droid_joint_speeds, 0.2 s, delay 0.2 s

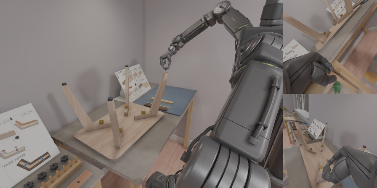R joints -38 136 7 98 9 35 125, 511 -265 373, -22 38 -90, 87 50 0, 11, tips 13 19 104, 13 47 105, 6 37 56, -9 35 50, -18 34 45. L joints 26 69 -101 106 -56 -40 124, 303 285 11, 19 -5 -98, -93 29 -20, 13, tips 13 -27 104, 17 -52 106, 3 -52 105, -11 -52 102, -23 -54 92. Torso joints 850. Base. Camera 142 670 605, 47 -79 -39, -86 -51 -1

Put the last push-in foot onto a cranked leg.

[0.01, -0.01, -0.01, 0.01, 0.00, -0.01, 0.00, 1.00, 0.000, 0.000, 0.000, 0.000, 0.000, 0.000, 0.000, 0.000, 0.000, 0.000, 0.000, 0.000, 0.000, 0.000, 0.000, 0.00, 0.00, 0.00, 0.00, 0.00, 0.00, 0.00, 0.84, 0.000, 0.000, 0.000, 0.000, 0.000, 0.000, 0.000, 0.000, 0.000, 0.000, 0.000, 0.000, 0.000, 0.000, 0.000, 0.000, 0.000, 0.000, 0.00]
